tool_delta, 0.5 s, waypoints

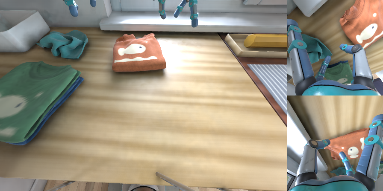R 85 125 395, -13 99 2, -84 -10 -53, 38, tips 0 -26 123, 96 0 109, 0 25 123, -96 0 108. L -172 96 382, 8 100 6, 98 -9 15, 36, tips 0 25 123, 96 0 109, 0 -25 123, -96 0 109. Base. Head 0 56. Camera 239, 0 83 56, 100 0 0

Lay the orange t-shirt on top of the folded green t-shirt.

R492512522496508506501t500500500i500500500m500500500r501500500 L501546540497491528501t500501500i500500500m500500500r501500501 B500500500
